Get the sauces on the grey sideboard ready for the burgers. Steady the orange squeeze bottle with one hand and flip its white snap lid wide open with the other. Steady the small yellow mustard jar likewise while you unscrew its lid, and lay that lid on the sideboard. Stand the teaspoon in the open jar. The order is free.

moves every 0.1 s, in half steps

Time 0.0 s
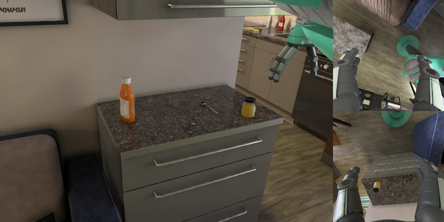C526 R597565452500600500405500467126t500425646i512574647m488574647e625497396 L456565281500600500564500577126t500575645i512426647m488426647e519497283

Lt500499500i500501500m500501500
R495502504500502500500t500506500i500494500m500494500 L501504508t500494500i500506500m500506500
R488502506502508501500t500512500i500489500m500489500 L502506521500502503500t500488500i500512500m500512500
R474504515504518501500i500489500m500489500 L501512548500502507500t500488500i500512500m500512500
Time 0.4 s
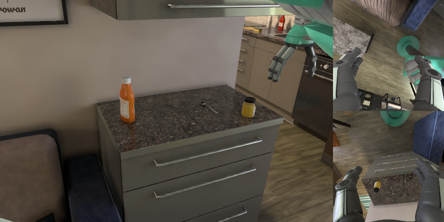C526 R595566453499600501404500471115t500433646i512566647m488566647e624497396 L456566284499600500565501576115t500567646i512435647m488435647e520497284

R456508525508528503500t500510499i500490499m500490499 L505520576500504510500t500490500i500511500m500511500
R444512531509536504500t500507500i500489500m500489500 L507524600501504516500t500493500i500511500m500511500
R439512534510540507500t500506500i500489500m500489500 L509524612502504517500t500495500i500511500m500511500
R435510536511542508500t500505500i500488500m500488500 L509526617502506517500t500495500i500511500m500511500
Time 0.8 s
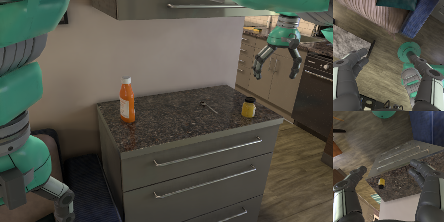C526 R583568460497600508400498498094t500442646i512553647m488553647e615497398 L457572305488599500567508574093t500558646i512448647m488448647e527498296

R434510535511544508500t500506500i500489500m500489500 L508530619502506517500t500494500i500504500m500504500
R435510536510542510500t500507500i500489500m500489500 L508530619502506517500t500493500i500504500m500504500
R434512538510542513500t500508500i500489500m500489500 L508528619502506517500t500492500i500503500m500503500
R435512536510542513500t500509500i500495500m500495500 L507528620504506518500t500495500i500508500m500508500
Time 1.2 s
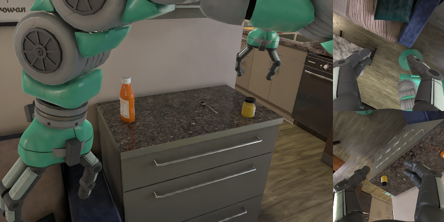C526 R569570467494599516405490528073t500450646i512540647m488540647e603499401 L458578330477597500568516571080t500550646i512453647m488453647e534502312

R435512536509542514500t500509500i500495500m500495500 L510530620505506516500t500501500i500502500m500502500
R434512538508542516500t500509500i500497500m500497500 L509528617505506516500t500498500
R435512536508542516500t500504500i500499500m500499500 L509528617505506516500t500489499i500507499m500507499
R435510536510542517500t500507499i500491499m500491499 L507528620505508516500t500497500i500498500m500498500
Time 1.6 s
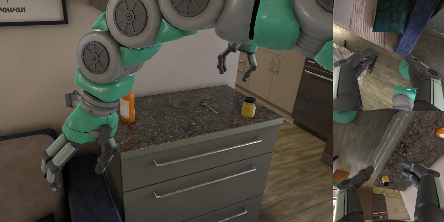C526 R554573475491597523419479555062t500459646i512538647m488538647e593502404 L459585355466594503569523569070t500544646i512458646m488458646e540509327

R434510538508542519500t500502500i500499500m500499500 L509528622505508516500i500498500m500498500
R435510536506540519500t500507499i500495499m500495499 L508528619507506518500t500504500
R432510537507540520500t500501500i500503500m500503500 L508530619508506516500
R432510537507540520500 L507530620508508516500
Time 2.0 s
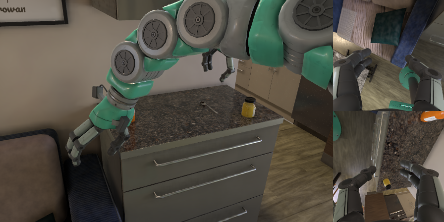C526 R540575483486594531442467575054t500463645i512534646m488534646e583506407 L460591381455589508569529567076t500547646i512454647m488454647e545517342

R435510536506540522500 L508530619508508516500
R435512536505540524500 L509532617510508517500
R434516535505540526500 L508532619513510520500
R434516535508540529500 L507530620516512519500
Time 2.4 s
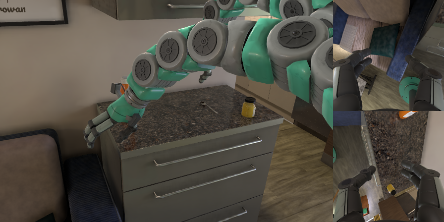C526 R526578491481590538473457586057t500463645i512536646m488536646e575511410 L461598406444582516568534565076t500547646i512454647m488454647e548528355

R436516532507538530500 L508528619521514518500
R434514531508538533500 L508530616524516518500
R434518531506538535500 L508532616525516516500
R434518531505538536500 L507532618526518515500
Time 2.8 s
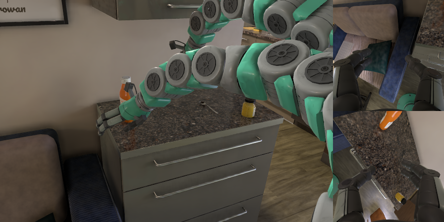C526 R511582497473583548509452587057t500463645i512536646m488536646e567517411 L461604431437571533571533563076t500547646i512454647m488454647e550538365

R434518531505536536500 L507530618528518513500
R433518532504534538500 L505532616529518512500
R433520532501532538500 L503534615530520510500
R434522531500532540500 L505532616532520507500
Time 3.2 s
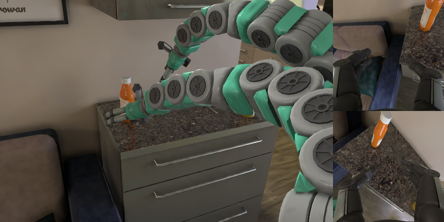C526 R497586504465575556542459581057t500463645i512536646m488536646e559525413 L462610456438557554576527559076t500547646i512454647m488454647e547549373

R433518532500532543500 L504532618534520505500
R434516531499530544500 L504528618534522505500
R433516532498528543500 L504530621533524502500
R434518531496526542500 L503528615533522500500
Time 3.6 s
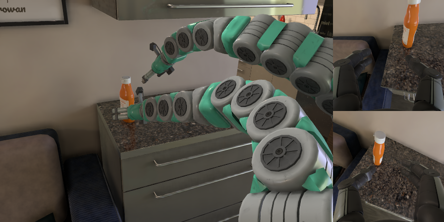C526 R482589510457565563569478569057t500463645i512536646m488536646e552534417 L463617481447542574584516552076t500547646i512454647m488454647e536560381

R440516530496524542500 L501530608530520497500
R445516526496520539500 L502530604527520498500
R448514526496518539500 L504528598527520498500
R449516524494516535500 L505522594526520495500
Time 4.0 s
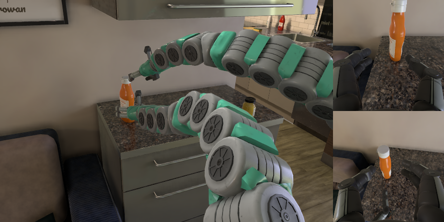C526 R470593516451555568582502558057t500463645i512536646m488536646e547543422 L463622501458528586590505543076t500547646i512454647m488454647e520571391

R460510520497512528500 L502520571521516496500
R474506511498506519500 L500510547515512496500
R486502505499502512500 L499502524
R495502504499502504500 L498502509
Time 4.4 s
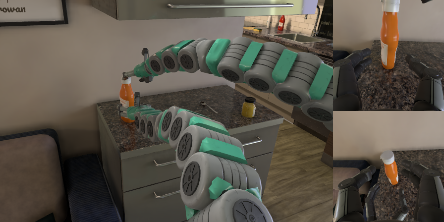C526 R466594518448550569583514554057t500463645i512536646m488536646e545548425 L464624510464521591593500537076t500547646i512454647m488454647e510582394

hold
R500500500
hold
R500500500
hold
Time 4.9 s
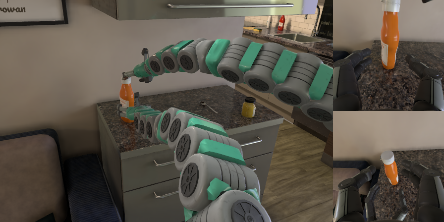C526 R465594518448550569584514553057t500463645i512536646m488536646e545549425 L463624510464521591593500536076t500547646i512454647m488454647e510582394

R496504505 L498502509
R493508510 L494504518
R486518519 L489512534
R477526528 L483518550
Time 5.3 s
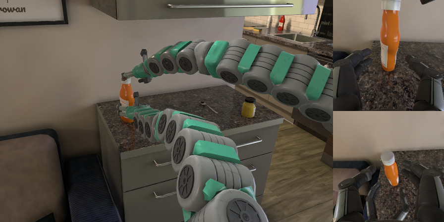C526 R464596520448550569584513553057t500463645i512536646m488536646e545551428 L462625514464521591593500536076t500547646i512454647m488454647e507584397

R474528531 L480522557
R474524531 L478518556t500498500i500502500m500502500
R480520527 L482518547t500495500i500505500m500505500
R484514521 L487510538
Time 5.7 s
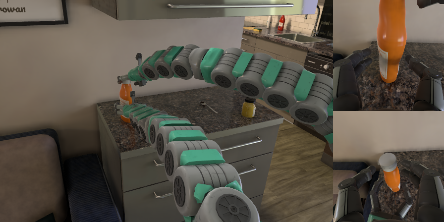C526 R458601526448550569584513553057t500463645i512536646m488536646e543559438 L458629525465522591593500536073t500545646i512455647m488455647e502594406

R489510514 L491508526t500500499i500500499m500500499
R494506511 L495502516t500496500i500503500m500503500
Lt500499500i500502500m500502500
Lt500495500i500504500m500504500
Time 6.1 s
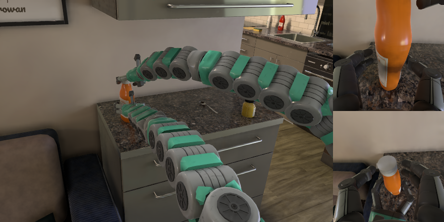C526 R457602529448550569584513553057t500463645i512536646m488536646e543561442 L456631529465521591593500536066t500542645i512459646m488459646e502598409

R498502499 Lt500499500i500501500m500501500
Lt500496500i500503500m500503500
Lt500499500i500502500m500502500
Lt500495500i500505500m500505500
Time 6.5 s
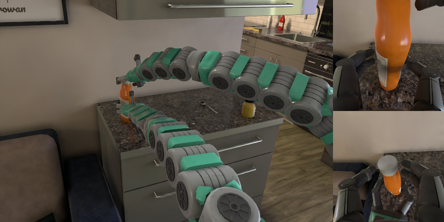C526 R457603529448550569584513553057t500463645i512536646m488536646e543561442 L456630529464521591593500536060t500539645i512462646m488462646e502598409

Lt500495500i500505500m500505500
Li500505500m500505500
Lt500495500i500505500m500505500
Lt500495500i500505500m500505500
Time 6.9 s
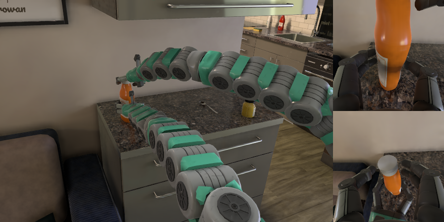C526 R457603529448550569584513553057t500463645i512536646m488536646e543561442 L456630529464521591593500536049t500533646i512467647m488467647e502598409

Lt500495500i500505500m500505500
Lt500500499i500501500m500505500
Lt500496499i500503499m500502499
Lt500489498i500508499m500507499
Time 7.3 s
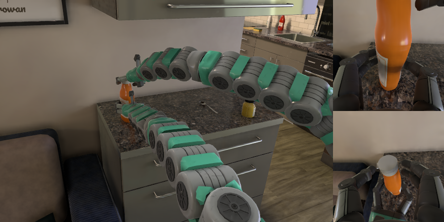C526 R457603529448550569584513553057t500463645i512536646m488536646e543561442 L456630529464521591593500536047t500533645i512468647m488469647e502598409

Lt500482496i500512498m500511498
Li500513497m500512497
Lt500483495i500514497m500513497
Lm500514497
hold
Li500514497
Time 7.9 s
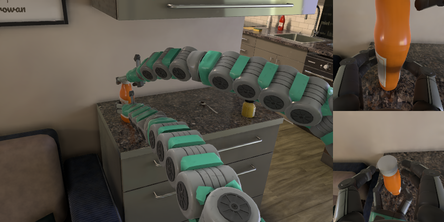C526 R457603529448550569584513553057t500463645i512536646m488536646e543561442 L456630529464521591593500536044t500530645i512469647m488470647e502598409

Rt500501500
Rt500504500i500497500m500497500
R500498500t500502500i500498500m500498500
Rt500506500i500493500m500493500
Rt500511500i500489500m500489500
Rt500512500i500488500m500488500
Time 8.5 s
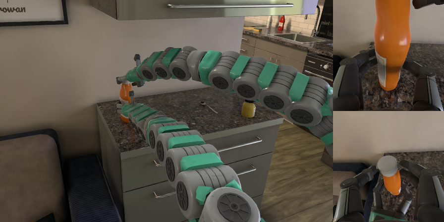C526 R457602529448550569584513553045t500468645i512531647m488531647e543561442 L456630529464521591593500536044t500530645i512469647m488470647e502598409

Rt500502500i500499500m500499500
Rt500504498i500497499m500497499
Rt500508497i500496498m500494498
R499500502t500509497i500493498
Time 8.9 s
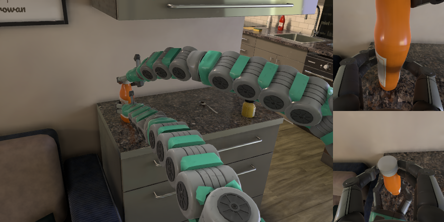C526 R457602529448550569584513553035t500474645i512526646m488526646e543561442 L456630529464521591593500536044t500530645i512469647m488470647e502598409

R500500500499500502500t500509498m500493499
R498498499497500508500i500494499m500493499
R500494500493500512500t500510498i500493499m500492499e512500507
R500490500490500517500t500509498m500491498
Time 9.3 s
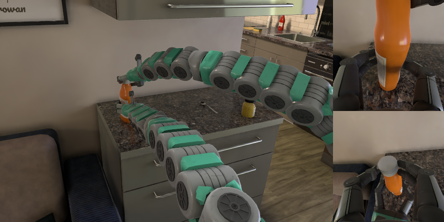C526 R457602529445550568583520552035t500475645i512526646m488527647e544561442 L456630529464521591593500536044t500530645i512469647m488469647e502598409

R500486503488500523500
R503482502486498525500
R508480506489498522500t500510497m500487497
R511476508492500514500
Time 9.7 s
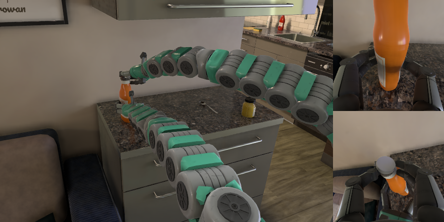C526 R458599530438547563578536550024t500481643i512521645m488523646e549561445 L456630529464521591593500536044t500530645i512468647m488469647e502598409

R517478510496500505500t500501500i500499500m500497499
R522474514504500495500t500493502i500503501m500506501
R528474519508500486500t500491503i500506501m500509502
R533474520513500480500t500490502i500507501m500510502
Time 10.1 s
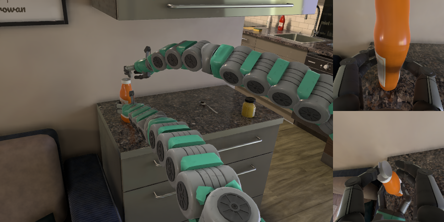C526 R463594533441548565580530551032t500476645i512524646m488526646e552558446 L456630529464521591593500536044t500530645i512468647m488469647e502598409

R536480522514500475500t500493501i500506501
R538490523515500474500t500495500i500504500m500502500e506494505
R536500522514500475500
R531510518512500481500
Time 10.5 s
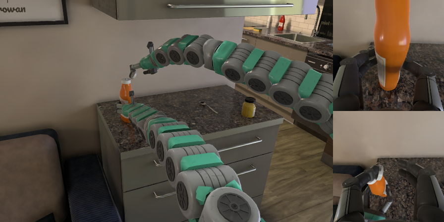C526 R470592538449550570584510554042t500470645i512528646m488530647e553556447 L456630529464521591593500536044t500530645i512468647m488469647e502598409

R523512512507500488500
R517508508503500492500
R506494502
R497476498501500498500
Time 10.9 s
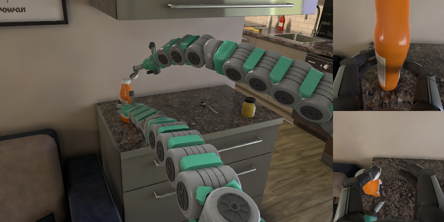C526 R473592539451551571584505554042t500470645i512529646m488530647e554556447 L456630529464521591593500536044t500530645i512468647m488469647e502598409

R491466496
R492472497i500501500
R496484499
hold
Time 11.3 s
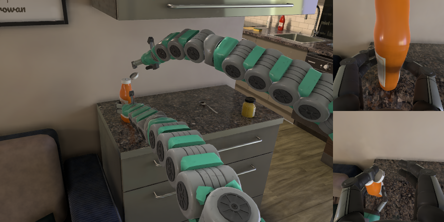C526 R472587539451551571584504554043t500470645i512529646m488530647e553554447 L456630529464521591593500536044t500530645i512468647m488469647e502598409

R498498499
hold
hold
R505492494 Lt500491498i500508498m500508498
R509482484 Lt500499500i500501500m500501500
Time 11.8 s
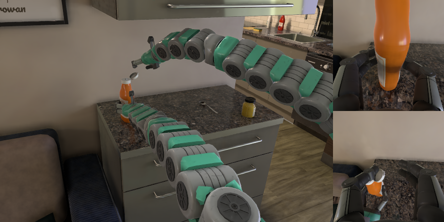C526 R472586538451550571584504554043t500470645i512529646m488530647e554554447 L456630529464521591593500536044t500530645i512468647m488469647e502598409

R520470473498502499500e513474470 Lt500501500i500499500m500499500
R534466468497502500500t500497500i500503500m500503500 Lt500501500i500498500m500498500
R552474474492506501500t500491500i500509500m500508500 L502498497t500501500i500498500m500498500
R566488482485510504500t500486500i500513500m500513500 L507494488t500502500i500497500m500497500
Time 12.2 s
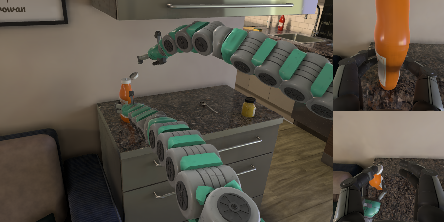C526 R481580532453553571586507551051t500465645i512534646m488534647e557547438 L456630529464521591593500536049t500533645i512466647m488467647e502598409

R578504493479512504500t500489500 L514488468t500509500i500493500m500493500
R584518501476514505500 L522482451t500514500i500488500m500488500
R588526506475516504500 L538476446500502500500t500513500m500488500
R588526506475518504500 L556486452500506500500t500501500i500500499m500499500
